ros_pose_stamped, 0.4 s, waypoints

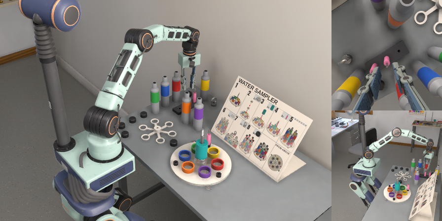R 632 172 141, -1 0 -100, -95 30 1, 30. Base. Camera -561 -1100 1264, 51 62 -59, 77 -64 0
pose: {position: {x: 0.6320, y: 0.1722, z: 0.1409}, orientation: {x: 0.590, y: -0.808, z: -0.002, w: 0.002}}
gripper: {position: 0.0300}
base: {forward: 0.0000, left: 0.0000, turn_left: 0.000}

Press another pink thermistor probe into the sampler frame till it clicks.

pose: {position: {x: 0.6325, y: 0.1734, z: 0.1300}, orientation: {x: 0.590, y: -0.808, z: -0.001, w: -0.001}}
base: {forward: 0.0002, left: 0.0004, turn_left: 0.001}
